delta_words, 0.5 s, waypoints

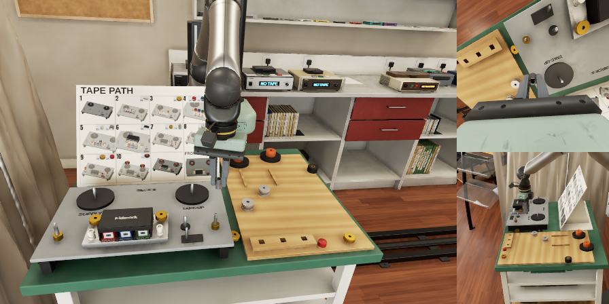R -2 380 599, 0 100 0, -98 0 17, 14. Base. Camera 509, 2 45 89, 100 -5 0

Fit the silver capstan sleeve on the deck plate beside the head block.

R left 67 down 13 near 73 ccw 1 close 7 B500500500
